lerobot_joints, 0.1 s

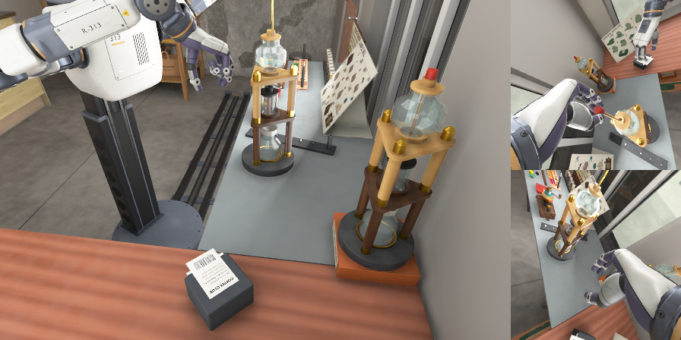R joints 107 42 -84 91 115 -72 -19, 548 -111 424, 0 0 -100, 33 94 0, 44, tips 15 17 124, 24 76 125, 7 77 125, -10 41 65, -21 39 59. L joints 133 44 -87 81 112 -89 10, 521 204 618, 0 0 -100, -82 57 0, 10, tips 16 -33 125, 25 -59 126, 6 -58 124, -10 -43 56, -22 -42 51. Torso joints 721. Base. Camera 1019 -638 710, -43 66 -61, 84 55 0
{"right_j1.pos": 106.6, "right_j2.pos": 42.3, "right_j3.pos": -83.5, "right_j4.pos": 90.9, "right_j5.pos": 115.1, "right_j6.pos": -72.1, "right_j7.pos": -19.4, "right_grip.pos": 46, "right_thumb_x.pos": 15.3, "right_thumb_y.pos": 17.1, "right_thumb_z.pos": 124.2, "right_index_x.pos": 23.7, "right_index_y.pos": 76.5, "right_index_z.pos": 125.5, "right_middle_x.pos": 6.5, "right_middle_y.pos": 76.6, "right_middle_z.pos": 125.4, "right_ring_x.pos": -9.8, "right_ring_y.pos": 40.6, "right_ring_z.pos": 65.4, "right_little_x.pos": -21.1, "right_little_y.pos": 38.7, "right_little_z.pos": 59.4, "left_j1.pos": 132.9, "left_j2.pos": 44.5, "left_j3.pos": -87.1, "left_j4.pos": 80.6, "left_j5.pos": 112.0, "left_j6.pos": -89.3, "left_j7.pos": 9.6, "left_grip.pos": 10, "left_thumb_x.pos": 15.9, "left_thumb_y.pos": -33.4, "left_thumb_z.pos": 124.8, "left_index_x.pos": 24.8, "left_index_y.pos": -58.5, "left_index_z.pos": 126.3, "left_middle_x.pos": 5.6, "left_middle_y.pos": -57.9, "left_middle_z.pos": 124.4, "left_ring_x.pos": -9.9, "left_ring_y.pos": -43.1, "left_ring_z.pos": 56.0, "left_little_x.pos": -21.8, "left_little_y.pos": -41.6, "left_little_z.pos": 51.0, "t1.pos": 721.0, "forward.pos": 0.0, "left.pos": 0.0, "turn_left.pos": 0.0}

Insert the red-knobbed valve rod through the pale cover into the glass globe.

{"right_j1.pos": 106.6, "right_j2.pos": 42.3, "right_j3.pos": -83.5, "right_j4.pos": 90.9, "right_j5.pos": 115.1, "right_j6.pos": -72.1, "right_j7.pos": -19.4, "right_grip.pos": 46, "right_thumb_x.pos": 15.4, "right_thumb_y.pos": 16.9, "right_thumb_z.pos": 124.2, "right_index_x.pos": 23.6, "right_index_y.pos": 76.4, "right_index_z.pos": 125.5, "right_middle_x.pos": 6.5, "right_middle_y.pos": 76.7, "right_middle_z.pos": 125.4, "right_ring_x.pos": -9.9, "right_ring_y.pos": 40.7, "right_ring_z.pos": 65.6, "right_little_x.pos": -20.8, "right_little_y.pos": 39.5, "right_little_z.pos": 58.9, "left_j1.pos": 132.9, "left_j2.pos": 44.1, "left_j3.pos": -87.0, "left_j4.pos": 80.1, "left_j5.pos": 112.1, "left_j6.pos": -89.8, "left_j7.pos": 9.5, "left_grip.pos": 0, "left_thumb_x.pos": 17.9, "left_thumb_y.pos": -46.7, "left_thumb_z.pos": 120.9, "left_index_x.pos": 21.7, "left_index_y.pos": -48.5, "left_index_z.pos": 123.3, "left_middle_x.pos": 5.6, "left_middle_y.pos": -54.3, "left_middle_z.pos": 122.8, "left_ring_x.pos": -10.0, "left_ring_y.pos": -43.3, "left_ring_z.pos": 55.8, "left_little_x.pos": -21.0, "left_little_y.pos": -40.8, "left_little_z.pos": 51.4, "t1.pos": 720.6, "forward.pos": -0.1, "left.pos": -0.1, "turn_left.pos": 0.0}
